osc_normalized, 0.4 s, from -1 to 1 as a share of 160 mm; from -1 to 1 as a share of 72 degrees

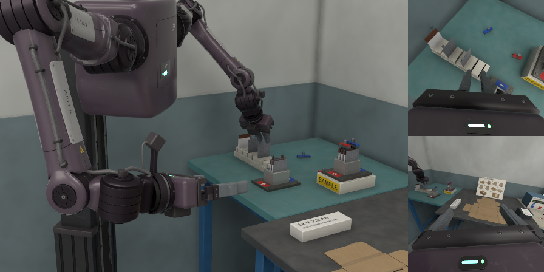R 342 -375 351, 61 78 -14, 79 -58 20, 110. L 301 610 134, 22 56 -80, 93 -36 1, 21. Base. Camera 532 -1297 732, -22 93 -29, 97 23 1

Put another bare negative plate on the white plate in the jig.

[0.003, 0.001, 0.000, 0.000, 0.000, 0.000, -1.00, -0.055, 0.224, 0.003, 0.011, 0.007, 0.530, 0.56, 0.000, 0.000, 0.000]
